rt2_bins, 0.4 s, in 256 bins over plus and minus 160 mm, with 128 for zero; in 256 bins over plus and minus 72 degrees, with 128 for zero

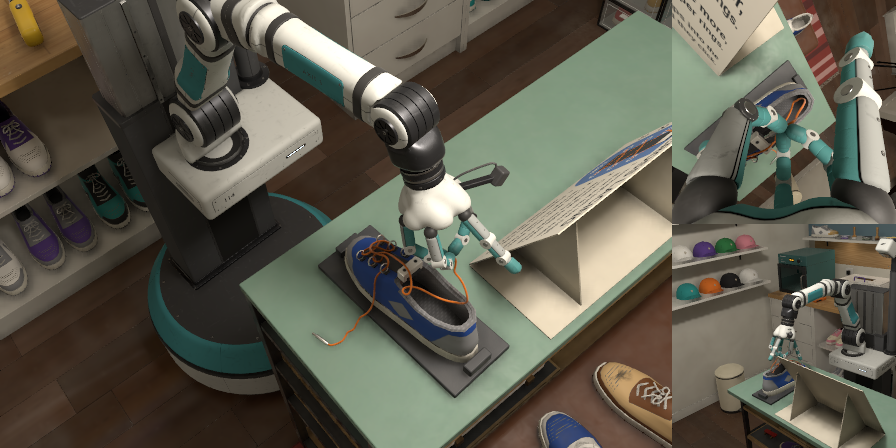R 707 39 187, 38 0 -92, 0 -100 0, 3, tips 0 -8 133, 98 -31 142, 6 7 133, -7 8 133, -102 -33 139. Base. Camera 1087 -420 1114, -48 33 -81, 66 75 -8

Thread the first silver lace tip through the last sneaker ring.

0 112 131 118 126 119 132 255 128 128 128 128 128 128 128 128 128 128 128 128 128 128 128 128 128 128
